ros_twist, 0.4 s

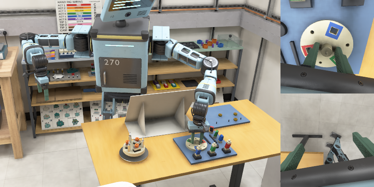R 304 -431 225, 0 -1 -100, -81 -58 1, 110. L 453 464 44, -1 1 -100, 10 -99 -1, 36. Base. Camera 1931 187 1074, -89 -3 -45, -4 100 2

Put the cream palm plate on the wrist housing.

right_twist: {linear: {x: 0.000, y: 0.000, z: 0.000}, angular: {x: 0.00, y: 0.00, z: 0.00}}
right_gripper: {position: 0.110}
left_twist: {linear: {x: -0.001, y: 0.000, z: 0.003}, angular: {x: 0.00, y: 0.00, z: 0.00}}
left_gripper: {position: 0.014}
cmd_vel: {linear: {x: 0.000, y: 0.000}, angular: {z: 0.000}}
